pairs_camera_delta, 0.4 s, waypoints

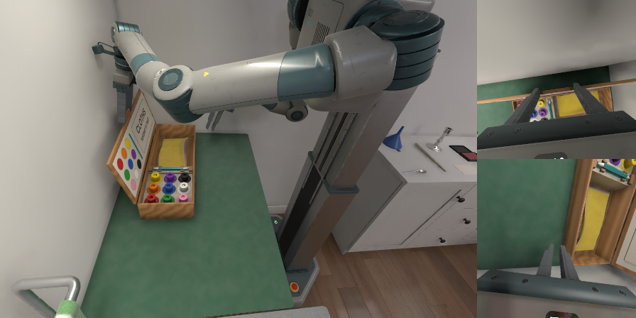R -136 -158 1142, -41 72 56, -90 -23 -36, 16. L -408 -169 844, -31 74 60, -12 -65 75, 88. Camera 1546, 12 -75 -65

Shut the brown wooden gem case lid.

R: position x=+0 y=+0 z=+0 | L: position x=-1 y=+4 z=+3 rotation rx=+0.1 ry=-0.1 rz=+0.1
